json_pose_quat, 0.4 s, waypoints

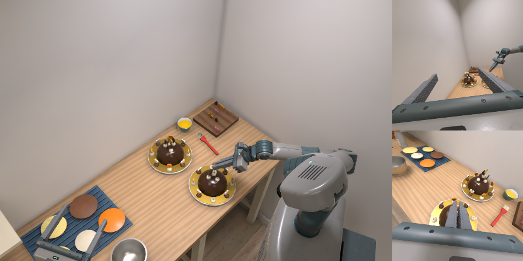R 408 -422 1057, 73 16 -67, 22 -98 0, 5. L 684 134 1337, 11 -99 -7, -99 -10 -8, 128. Base. Camera 207 482 2342, 21 -63 -75, -93 -37 5
{"right": {"position": [0.408, -0.422, 1.057], "rotation": [0.043, -0.908, -0.101, -0.404], "gripper": 0.005}, "left": {"position": [0.684, 0.134, 1.337], "rotation": [0.435, 0.524, -0.511, 0.524], "gripper": 0.128}, "base": [0.000, 0.000, 0.000]}

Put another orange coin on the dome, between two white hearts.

{"right": {"position": [0.376, -0.341, 0.986], "rotation": [0.074, -0.898, -0.171, -0.398], "gripper": 0.006}, "left": {"rotation": [0.435, 0.524, -0.511, 0.525]}}
